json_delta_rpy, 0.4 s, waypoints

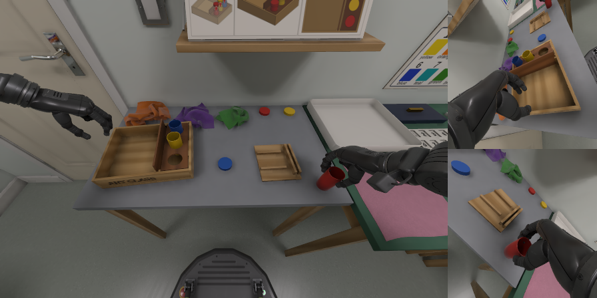R 379 -318 66, 0 0 -100, 96 26 0, 36, tips 15 19 125, 24 70 125, 6 71 125, -10 40 60, -21 40 54. L 478 373 142, 0 0 -100, -42 91 0, 35, tips 15 -22 124, 24 -71 125, 6 -72 125, -10 -40 66, -22 -39 59. Base. Head 0 42. Camera 160 0 470, 62 0 -79, 0 -100 0

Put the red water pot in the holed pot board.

{"right": {"position": {"x": 8.0, "y": 16.6, "z": 30.0}, "grip": 0.22, "thumb": {"thumb_x": 1.0, "thumb_y": 15.2, "thumb_z": -3.0}, "index": {"index_x": -0.8, "index_y": -6.0, "index_z": -0.8}, "middle": {"middle_x": -0.1, "middle_y": -7.0, "middle_z": -2.0}, "ring": {"ring_x": 0.0, "ring_y": 1.8, "ring_z": -3.7}, "little": {"little_x": -0.3, "little_y": 1.7, "little_z": -3.2}}, "left": {"position": {"x": 0.6, "y": 0.4, "z": -0.5}, "rotation": {"roll": -0.3, "pitch": 0.0, "yaw": 0.2}, "grip": 0.37, "thumb": {"thumb_x": 0.0, "thumb_y": 0.6, "thumb_z": 0.0}, "ring": {"ring_x": 0.0, "ring_y": 0.0, "ring_z": 0.2}, "little": {"little_x": 0.2, "little_y": -0.2, "little_z": -0.3}}, "base": {"forward": 0.1, "left": -0.3, "turn_left": 0.0}}
